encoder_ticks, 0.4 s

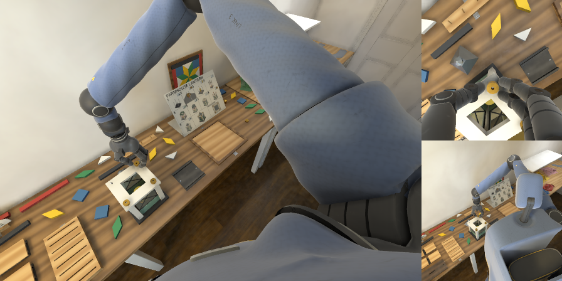R joints 106 3 -128 102 -51 8 -64, 672 107 209, 0 0 -100, -32 -95 0, 26, tips 0 -25 176, 15 23 178, -15 24 178. Torso joints 890. Base. Camera 129 -33 901, 58 -26 -77, -40 -91 0
3253,2077,595,3210,1464,2140,1318,26,0,-25,176,15,23,178,-15,24,178,890,0,0,2048

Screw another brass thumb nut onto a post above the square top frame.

3305,2036,521,3223,1558,2167,816,26,0,-25,176,15,23,178,-15,23,178,890,0,0,2048
